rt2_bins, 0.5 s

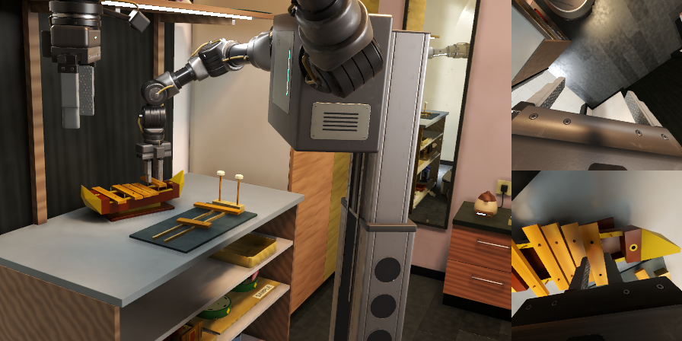R 442 -594 106, 0 0 -100, -82 -57 0, 27. L 497 393 467, 0 0 -100, 0 100 0, 110. Base. Camera 350 1194 588, -14 -96 -24, -99 13 5

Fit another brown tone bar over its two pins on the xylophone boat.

0 128 128 119 128 128 128 253 128 128 128 128 128 128 0 128 128 128
